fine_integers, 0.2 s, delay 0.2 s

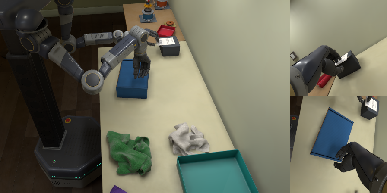R 490 -102 144, -13 -48 -87, 23 84 -49, 15, tips 15 31 125, 21 61 126, 4 62 125, -13 63 122, -27 64 109. L 575 309 80, 74 15 -65, -64 -13 -76, 21, tips 15 -30 124, 21 -66 125, 4 -65 125, -12 -65 121, -27 -67 109. Base. Camera 591 -1181 1034, -4 72 -69, 100 6 0
48993,-10233,14368,-3970,-29489,7810,1540,1485,3137,12455,2106,6145,12571,408,6209,12509,-1280,6287,12169,-2718,6442,10939,57523,30924,7956,-18424,15147,-6960,2050,1516,-2964,12427,2085,-6558,12514,369,-6470,12519,-1218,-6515,12143,-2731,-6679,10948,0,0,0

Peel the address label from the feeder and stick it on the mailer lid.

49000,-10236,14355,-3966,-29484,7809,1525,1485,3151,12455,2103,6145,12573,410,6217,12507,-1282,6280,12172,-2728,6462,10942,59176,31308,7736,-18324,15078,-6971,897,1558,-3474,12253,2083,-6206,12483,370,-6288,12436,-1221,-6553,12145,-2734,-6707,10946,17,-11,0
